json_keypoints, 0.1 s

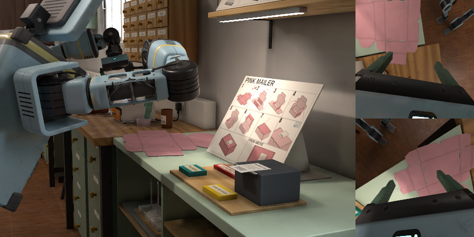R 470 -159 152, 4 25 -97, 62 75 22, 110. L 602 179 209, -9 -35 -93, -70 69 -19, 110. Base. Camera -557 -1383 362, 68 71 -15, 72 -69 0
{"right": {"points": [465.5, -189.2, 268.1, 429.5, -207.9, 137.8, 510.1, -109.9, 166.3]}, "left": {"points": [611.8, 220.6, 321.4, 556.3, 223.8, 196.8, 646.7, 133.9, 221.9]}, "base": [0.0, 0.0, 0.000]}

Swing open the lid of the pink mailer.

{"right": {"points": [465.9, -189.3, 268.0, 429.9, -207.4, 137.6, 510.7, -109.8, 166.6]}, "left": {"points": [633.5, 220.1, 298.7, 572.7, 192.6, 179.7, 686.4, 135.3, 205.8]}}
